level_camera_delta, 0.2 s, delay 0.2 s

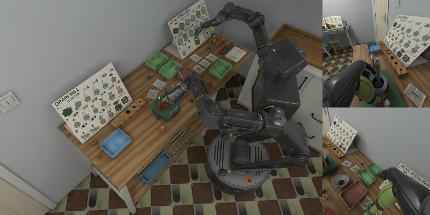R 259 971 1223, -9 97 -23, -93 0 38, 96, tips 15 -12 123, 21 106 124, 4 106 125, -13 107 122, -28 104 102. L 15 1148 899, -40 85 34, 63 -1 77, 35, tips 15 -11 124, 15 -78 125, 6 -45 63, -10 -43 56, -22 -42 51. Base. Camera 1287, -1 81 59, 100 1 0

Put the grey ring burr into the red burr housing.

R500500500 L500508499500500500485t502478497i502520496m500500500r500500500l500500500 B500500500
